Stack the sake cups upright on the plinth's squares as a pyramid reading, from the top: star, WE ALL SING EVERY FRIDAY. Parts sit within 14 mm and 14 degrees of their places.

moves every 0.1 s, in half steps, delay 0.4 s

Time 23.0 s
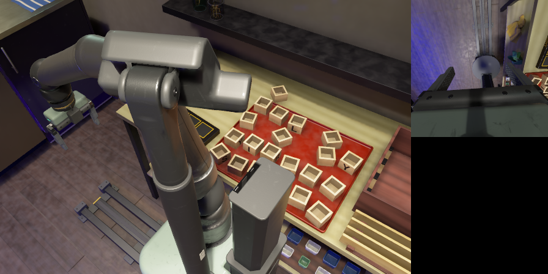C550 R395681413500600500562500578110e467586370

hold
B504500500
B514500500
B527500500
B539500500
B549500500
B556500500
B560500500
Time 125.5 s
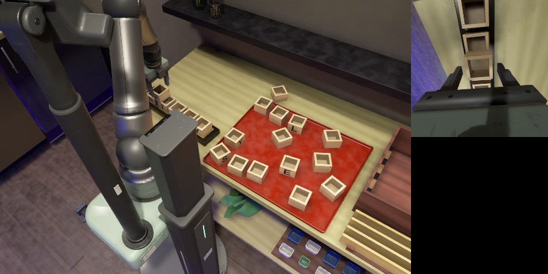C550 R438725512500600500569500573074e442600450

R586502438498494500500
R584506438498494500500
R582508440500494500500
R584506440500494500500
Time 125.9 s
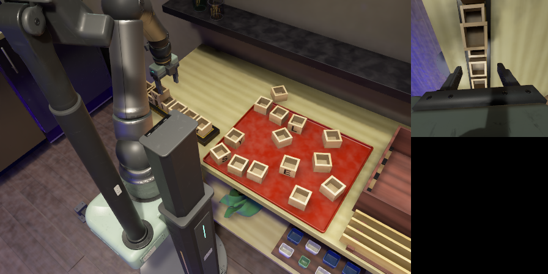C550 R452717501500600500566500575085e447594438

R584506438500494500500
R584508438500494500500
R584506438500494498500
R582506438500494498500
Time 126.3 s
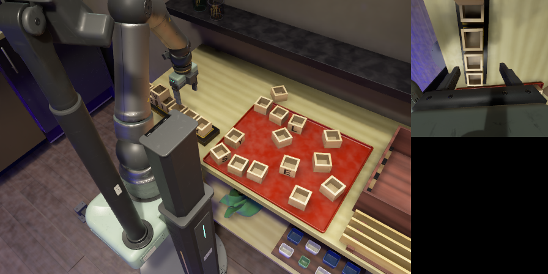C550 R471718487500600500563500578084e453591430

R584506438500494500500
R584508438498494500500
R584508440498494500500
R584508440500494500500
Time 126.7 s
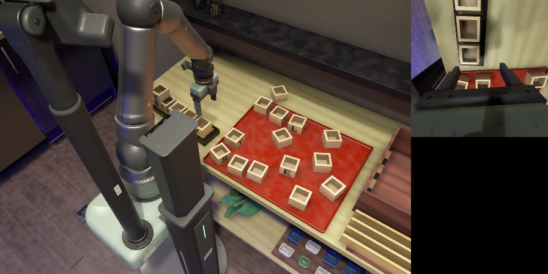C550 R490719473500600500559500581084e459590425

R584508438500494500500
R584506438500494498500
R584506438500494498500
R584508440500494500500
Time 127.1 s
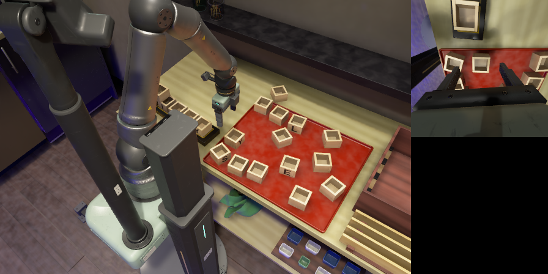C550 R509721460500600500555500584084e467591422

R584508438500494500500
R584508438500494500500e553520475
R582510438500494498500e555524473
R580516441500494498500
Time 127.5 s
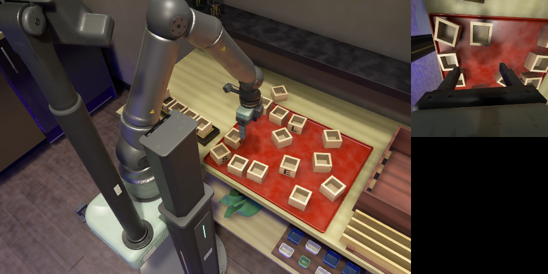C550 R528722446500600500551500586084e477594418

R576518445500494500500
R558524457498494500500
R539528472
R519518488
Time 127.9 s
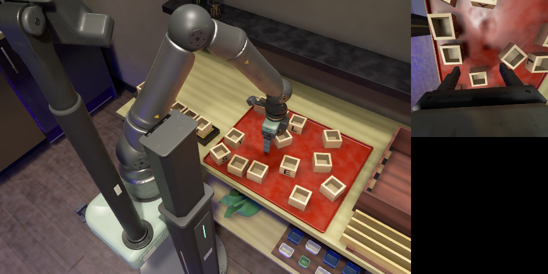C550 R547724432500600500546500589084e489598413

hold
hold
hold
R500536500
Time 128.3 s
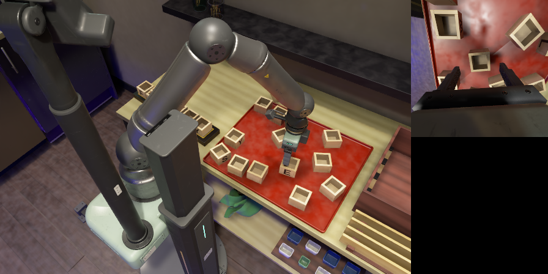C550 R560729422500600500543500590084e499605410

R500570500502498500500
R500570502
R500552500
R500532502
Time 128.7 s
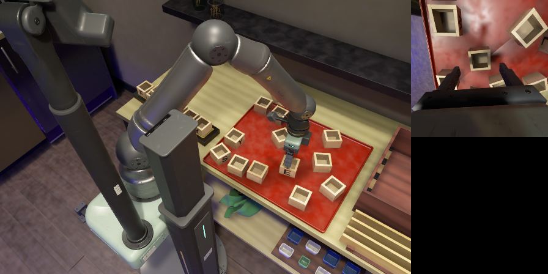C550 R561730422500600500543500590084e500605410

R500518500
hold
R500502500
R502500500500500500460
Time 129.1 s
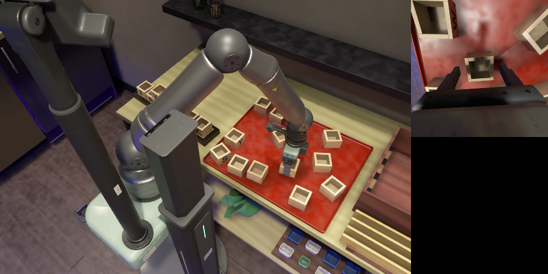C550 R560744422500600500542500591084e507613411

R500500500500500500460
R500500500500500500460
R500500500500500500460
R500500500500500500490
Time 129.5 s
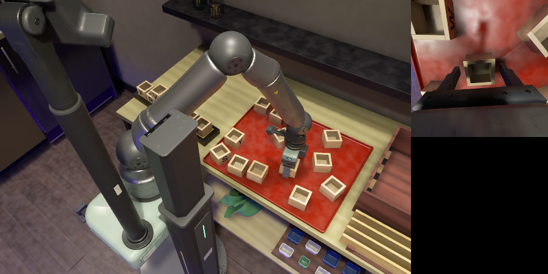C550 R560746422500600500542500591084e509614411

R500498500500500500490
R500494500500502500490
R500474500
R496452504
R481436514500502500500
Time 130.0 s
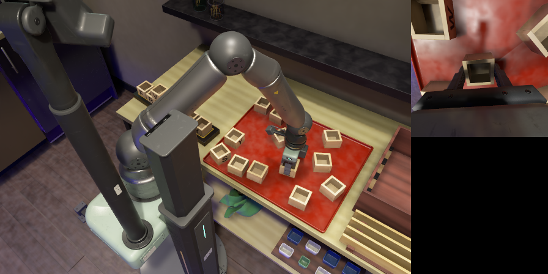C550 R561746422500600501542500591056e509614411

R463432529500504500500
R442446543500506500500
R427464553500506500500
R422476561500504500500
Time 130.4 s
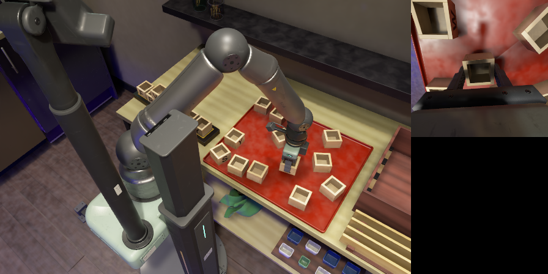C550 R560741422500600501543499590056e505611411

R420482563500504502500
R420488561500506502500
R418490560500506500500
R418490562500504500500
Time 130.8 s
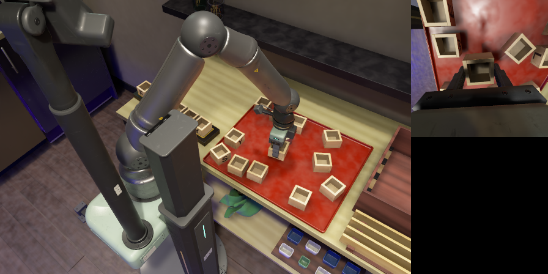C550 R548729431501600501547499589057e492601414

R418490562500504502500
R420490561500506502500
R420490561500506500500
R418490562500504500500
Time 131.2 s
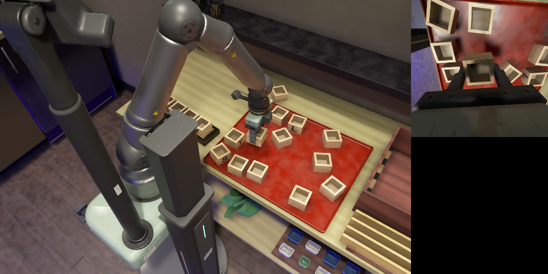C550 R530725445501600500550499587056e480595419

R418490562500504500500
R420490561500506500500
R420488563
R420490563502504502500
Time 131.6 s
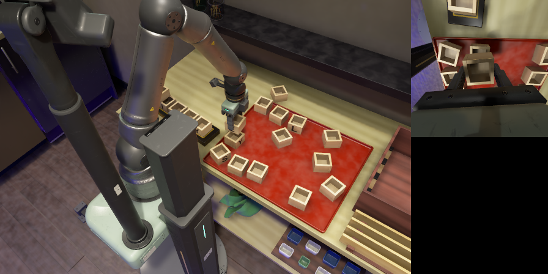C550 R512723458500600500554500584056e470592423

R420490561500506502500
R418490560500506500500
R418490562500504500500
R418490562500504502500
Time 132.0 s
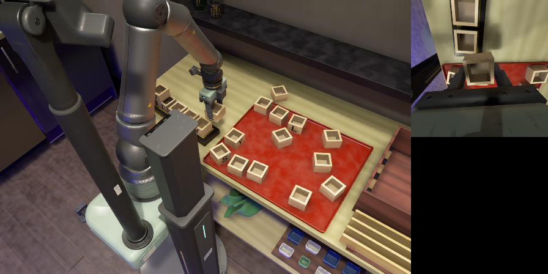C550 R493721472501600500556499583056e461591426

R420490563502506502500
R420490561502506500500
R418490560500504500500
R418490562500504500500
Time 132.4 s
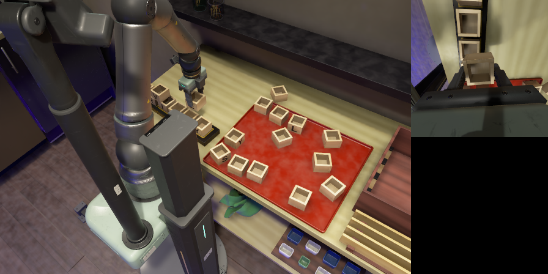C550 R475718486501600500560500580056e454591431

R420490563500506500500
R420492561500506500500
R420494561500504500500
R420496561502504500500
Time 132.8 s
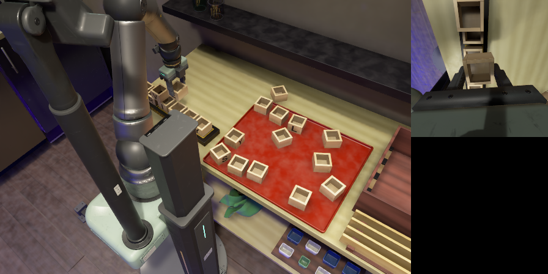C550 R457716500500600500563500578056e447593437

R426502557502504500500
R441512545500504502500
R461520530
R481514514
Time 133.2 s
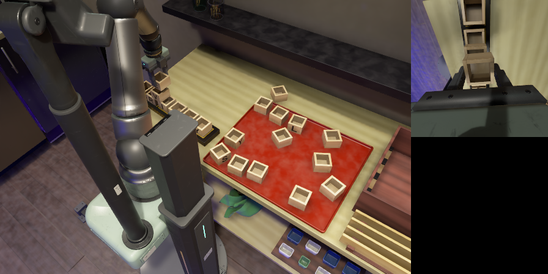C550 R439714514501600500566500575056e440597445

hold
hold
R502500500
hold
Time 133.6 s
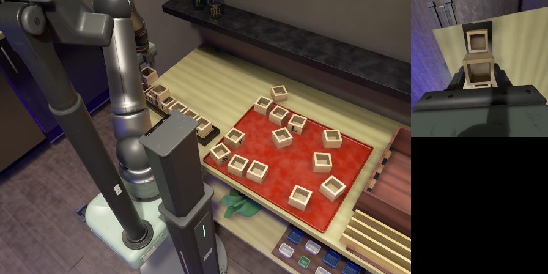C550 R425717524500600500568500573056e435603453

hold
R500528500500502498500
R500552498
R500552500
R502540500
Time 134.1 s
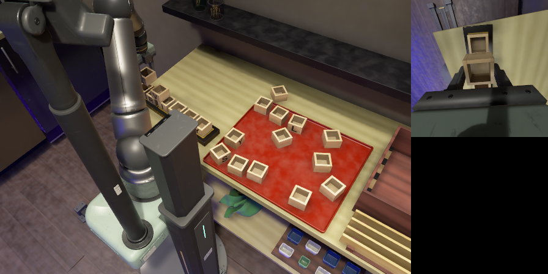C550 R425717524500600500568500573056e435603453

R500530498
R500520498
R500510500
R500504502500500500518
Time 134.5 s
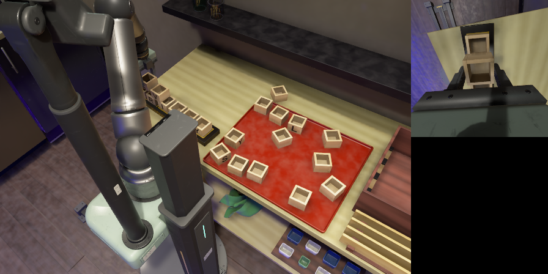C550 R425726524501600500569500573056e434607457

hold
hold
hold
hold
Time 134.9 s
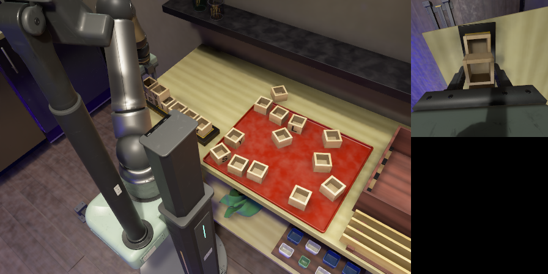C550 R425731524501600500569499573056e433609460

hold
R500474498
R504448496500502502500
R525440486500510502500
R549444475500520500500
R568462464500530500500
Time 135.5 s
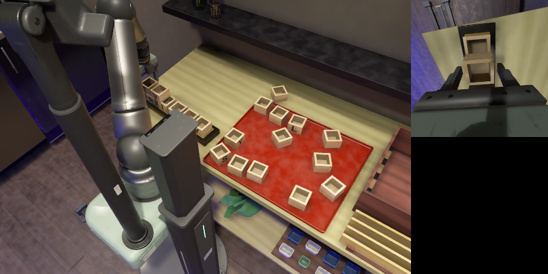C550 R425731524501600500569499573074e433609460

R578482459500534500510
R586496458498536500500
R587502456498536500500
R585506456500536500500
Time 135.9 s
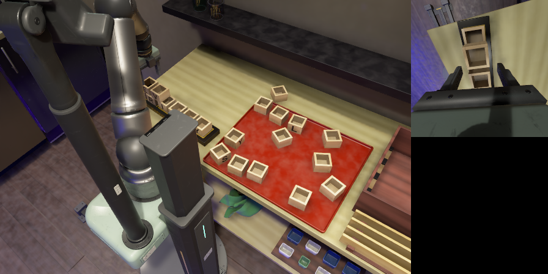C550 R431719521500600500574500567074e436602452

R585506456500538500500
R585506454500538500500
R585508456500536500500
R584506458500536500500
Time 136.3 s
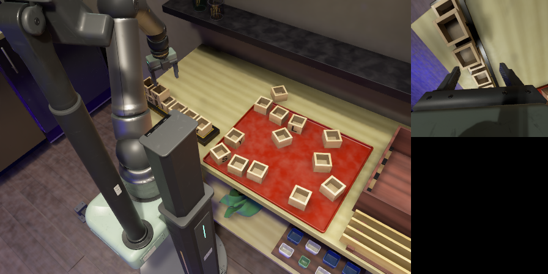C550 R449716512500600500590500544084e442597445

R585506456500536500500
R585506456500536500500
R585508456498536500500
R585508456498536500500
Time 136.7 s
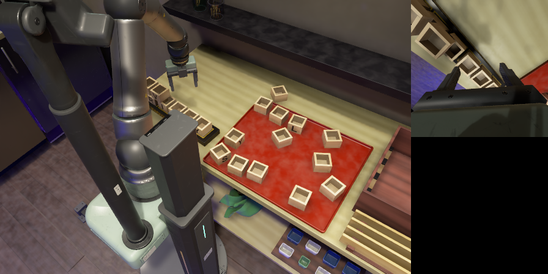C550 R468718502499600500599500517084e447595441

R585506456500536498500e535504495
R585506456500538498500
R585508456500538500500
R584508458500536500500
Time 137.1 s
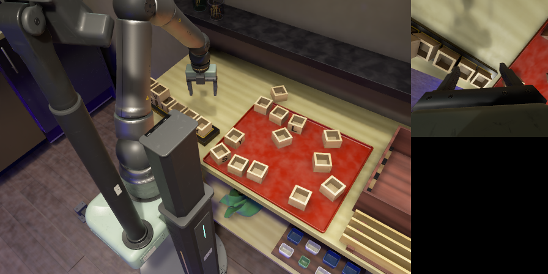C550 R487720492499600500599501488084e454595439

R585506456500536500500
R585506456500536500500
R585508456500536498500
R585508456500536498500
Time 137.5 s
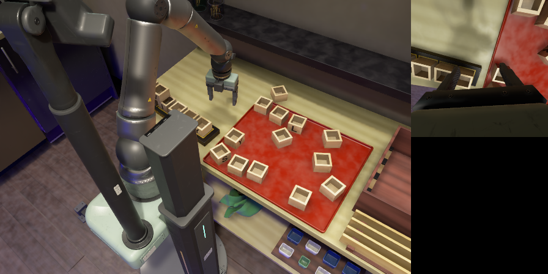C550 R506721482500600500592500460084e461596439

R585506456500536500500
R584508458500538500500
R584510458500536500500
R582514458500536500500
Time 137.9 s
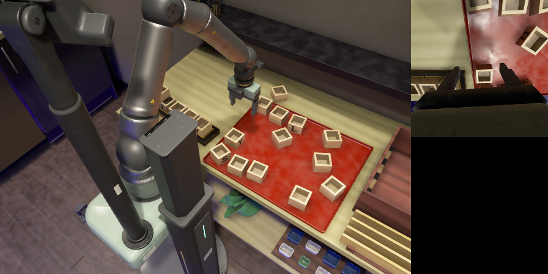C550 R525723472500600501577501436084e470600440

R580518458500536498500
R561524468500530498500
R542528478500522500500
R521518490
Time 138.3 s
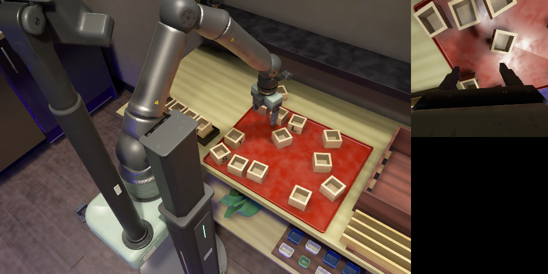C550 R544725462500600501556501417084e480605441

hold
R498500500500500498500
hold
hold
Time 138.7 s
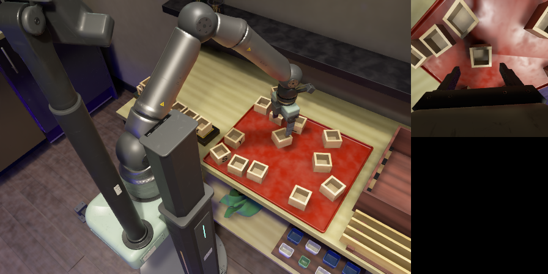C550 R558730455500600501535501406084e490612443

R500534502498500500500
R502566502
R502568502498500502500
R500552500
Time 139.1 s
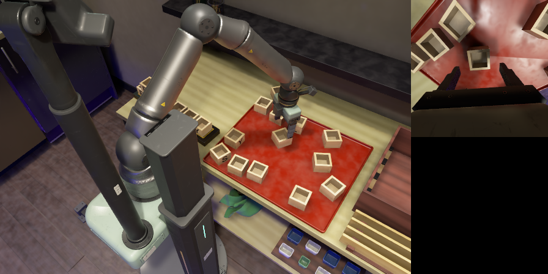C550 R559730455500600501534501406084e491613443

R498534500
R500518500
R500506500
hold
